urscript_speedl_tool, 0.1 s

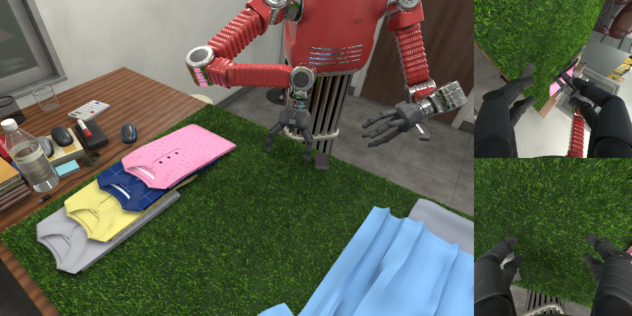R 163 612 720, -10 98 -20, -96 -4 28, 108, tips 18 -64 147, 18 61 147, -18 60 147, -18 -60 147. L 406 547 714, -87 47 -14, -36 -81 -46, 60, tips 18 38 147, 18 -38 147, -18 -38 147, -18 38 147. Camera 692, 0 67 74, 100 0 0

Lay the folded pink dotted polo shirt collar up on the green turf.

speedl(in_tool([0.122, 0.195, 0.004, -0.10, 0.41, 0.22]), a=5) # right
rq_move(47) # right
set_thumb([0.000, 0.016, 0.002]) # right
set_index([0.000, 0.000, 0.000]) # right
set_middle([0.000, 0.012, 0.005]) # right
set_ring([0.000, -0.013, 0.005]) # right
speedl(in_tool([-0.158, 0.000, 0.142, 0.06, -0.22, 0.11]), a=5) # left
rq_move(132) # left
set_thumb([0.000, 0.000, 0.000]) # left
set_index([0.000, 0.000, 0.000]) # left
set_middle([0.000, 0.000, 0.000]) # left
set_ring([0.000, 0.000, 0.000]) # left
